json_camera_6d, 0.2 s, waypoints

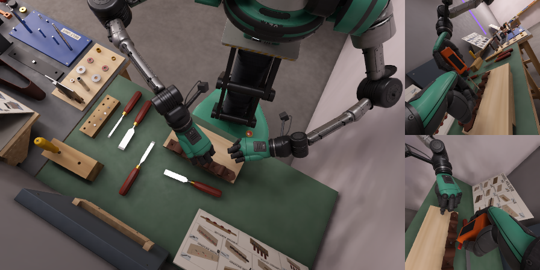R -2 44 745, 3 34 94, 65 71 -27, 36, tips 16 18 124, 24 68 126, 6 69 125, -11 66 121, -28 65 110. L 104 55 837, -53 29 80, 85 16 50, 0, tips 21 -44 81, 18 -46 124, 6 -44 74, -10 -40 66, -22 -39 60. Base. Camera 1732, 4 -33 -94
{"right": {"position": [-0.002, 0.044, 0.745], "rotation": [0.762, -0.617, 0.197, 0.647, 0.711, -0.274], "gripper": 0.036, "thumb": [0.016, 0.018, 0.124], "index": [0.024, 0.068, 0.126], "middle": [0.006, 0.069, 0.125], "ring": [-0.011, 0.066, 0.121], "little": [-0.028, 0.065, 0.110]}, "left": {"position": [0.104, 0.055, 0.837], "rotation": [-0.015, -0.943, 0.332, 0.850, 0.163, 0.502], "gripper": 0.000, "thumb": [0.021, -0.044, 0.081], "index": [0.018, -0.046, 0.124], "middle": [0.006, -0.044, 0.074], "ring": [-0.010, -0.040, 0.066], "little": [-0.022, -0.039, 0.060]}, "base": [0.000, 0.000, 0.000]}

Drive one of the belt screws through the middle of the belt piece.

{"right": {"position": [-0.002, 0.045, 0.746], "rotation": [0.762, -0.617, 0.197, 0.647, 0.712, -0.273], "gripper": 0.021, "thumb": [0.019, 0.059, 0.109], "index": [0.020, 0.041, 0.115], "middle": [0.005, 0.054, 0.119], "ring": [-0.010, 0.062, 0.120], "little": [-0.027, 0.064, 0.110]}, "left": {"position": [0.104, 0.055, 0.837], "rotation": [-0.015, -0.943, 0.333, 0.850, 0.164, 0.501], "gripper": 0.000, "thumb": [0.021, -0.044, 0.081], "index": [0.017, -0.047, 0.125], "middle": [0.006, -0.044, 0.074], "ring": [-0.009, -0.040, 0.066], "little": [-0.022, -0.039, 0.060]}, "base": [0.000, 0.000, 0.000]}
